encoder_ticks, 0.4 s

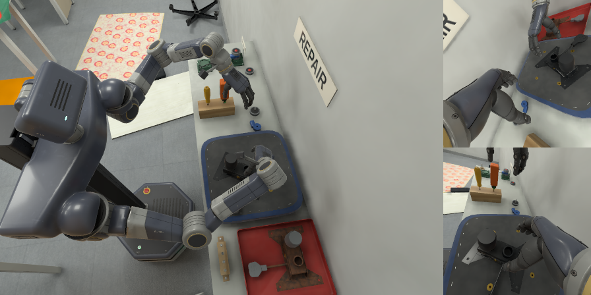R joints 2 75 -33 48 73 -95 -25, 568 28 204, -32 13 -94, 39 92 0, 88, tips 15 -5 124, 21 98 126, 4 99 126, -12 99 122, -27 96 106. L joints 61 95 -62 87 98 -81 -5, 523 262 292, 0 -1 -100, -83 56 0, 88, tips 15 5 124, 21 -98 125, 4 -99 125, -12 -99 121, -28 -96 107. Torso joints 502. Base. Camera 460 -374 1039, 0 49 -87, 100 -3 -2
2071,2904,1673,2600,2880,965,1768,88,15,-5,124,21,98,126,4,99,126,-12,99,122,-27,96,106,2742,3132,1343,3037,3163,1124,1993,88,15,5,124,21,-98,125,4,-99,125,-12,-99,121,-28,-96,107,502,0,0,2048

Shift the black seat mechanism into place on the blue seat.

2075,2864,1667,2631,2868,980,1770,88,15,-6,125,21,98,126,4,99,126,-12,99,122,-28,99,105,2742,3132,1342,3037,3162,1124,1993,88,15,5,124,21,-98,126,4,-99,125,-12,-99,122,-28,-99,105,502,0,0,2048
